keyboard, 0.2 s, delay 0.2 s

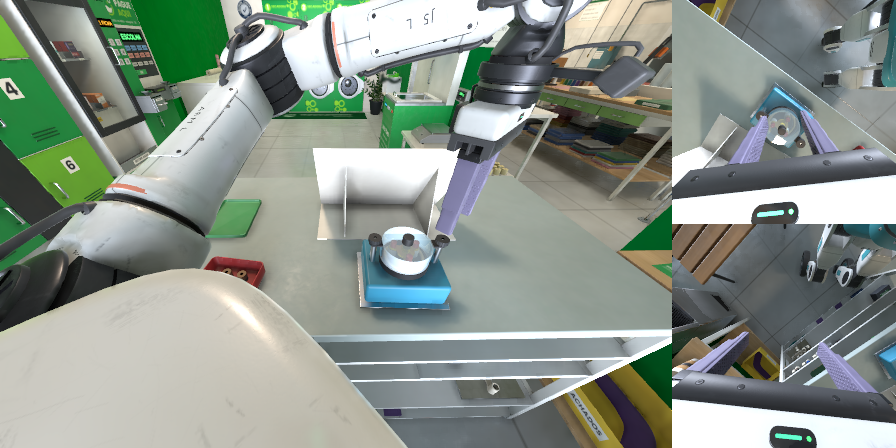R 466 187 -114, 0 100 0, -67 0 74, 128. L 194 217 291, 0 100 0, -71 0 -70, 60. Base. Head 48 39. Camera 1326, 0 63 78, 100 0 0

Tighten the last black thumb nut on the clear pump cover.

esc
